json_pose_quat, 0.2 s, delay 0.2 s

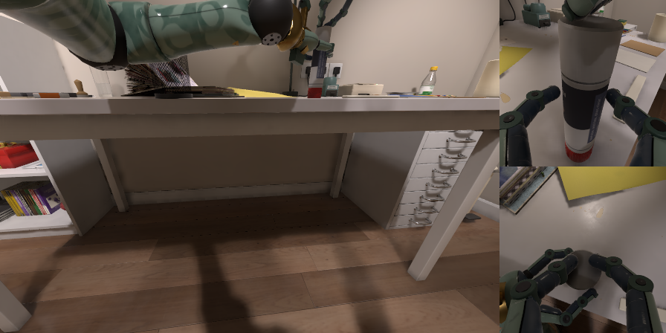R 555 211 894, 28 67 -69, 91 -40 -2, 7, tips 0 -9 96, 0 9 96. L 550 211 836, 98 -12 -15, -12 -99 0, 34, tips 0 23 97, 0 -22 97. Head 39 23. Camera 116 59 755, 72 58 -39, 63 -78 0
{"right": {"position": [0.555, 0.211, 0.894], "rotation": [0.222, -0.772, -0.499, -0.325], "gripper": 0.007, "thumb": [0.000, -0.009, 0.096], "index": [0.000, 0.009, 0.096]}, "left": {"position": [0.550, 0.211, 0.836], "rotation": [0.040, 0.758, -0.047, 0.649], "gripper": 0.034, "thumb": [0.000, 0.023, 0.097], "index": [0.000, -0.022, 0.097]}, "head": [0.676, 0.400]}

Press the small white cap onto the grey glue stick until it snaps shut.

{"right": {"position": [0.557, 0.211, 0.889], "rotation": [0.218, -0.777, -0.499, -0.316], "thumb": [0.000, -0.010, 0.096], "index": [0.000, 0.009, 0.097]}, "left": {"position": [0.551, 0.212, 0.835], "rotation": [0.041, 0.759, -0.047, 0.648], "index": [0.000, -0.023, 0.097]}}
